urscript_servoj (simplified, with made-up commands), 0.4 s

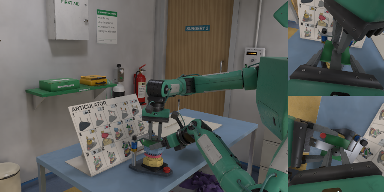R joints 79 13 -80 87 -102 97 165, 597 22 147, 0 0 -100, 100 -6 0, 26. L joints 42 38 -64 123 16 -56 45, 575 37 121, 71 -49 -50, -57 -82 0, 86. Torso joints 691. Base. Camera 537 1056 540, 10 -97 -21, -99 -11 3
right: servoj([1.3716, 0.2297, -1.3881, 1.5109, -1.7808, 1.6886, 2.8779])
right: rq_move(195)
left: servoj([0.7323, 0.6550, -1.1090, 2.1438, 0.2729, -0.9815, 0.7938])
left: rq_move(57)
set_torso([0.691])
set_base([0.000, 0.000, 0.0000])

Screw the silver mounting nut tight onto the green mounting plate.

right: servoj([1.3723, 0.2282, -1.3891, 1.5099, -1.7800, 1.6892, 2.8789])
right: rq_move(160)
left: servoj([0.7319, 0.6567, -1.1085, 2.1447, 0.2744, -0.9800, 0.7940])
left: rq_move(8)
set_base([0.000, 0.000, 0.0002])
